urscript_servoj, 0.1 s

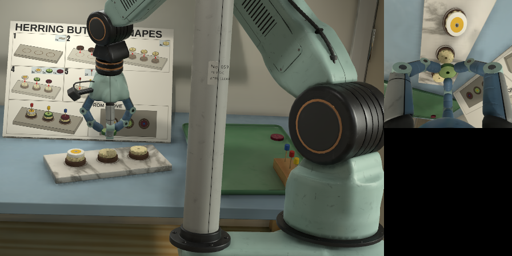R joints -39 40 84 -12 46 41, 454 361 81, 9 0 -100, 99 10 9, 28, tips 0 -23 132, 19 10 133, -19 11 133. Torso joints 270. Base. Camera -916 326 604, 93 -11 -34, -9 -99 7
servoj([-0.6802, 0.6920, 1.4738, -0.2115, 0.8033, 0.7188])
rq_move(204)
set_thumb([0.000, -0.023, 0.132])
set_index([0.019, 0.010, 0.133])
set_middle([-0.019, 0.011, 0.133])
set_torso([0.270])
set_base([0.000, 0.000, 0.0000])

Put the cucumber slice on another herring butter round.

servoj([-0.6798, 0.7011, 1.4749, -0.2126, 0.7928, 0.7206])
rq_move(231)
set_thumb([0.000, -0.018, 0.129])
set_index([0.011, 0.006, 0.128])
set_middle([-0.012, 0.007, 0.129])
